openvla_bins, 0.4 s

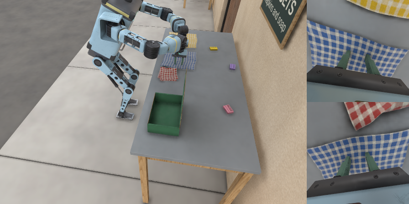R 206 -317 1659, 0 70 72, -98 -12 12, 44. L 236 -431 1771, 0 70 72, 99 11 -11, 44. Base. Camera 973, 0 -70 -71

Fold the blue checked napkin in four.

128 128 129 128 128 128 87 128 128 127 128 129 127 86 128 128 128
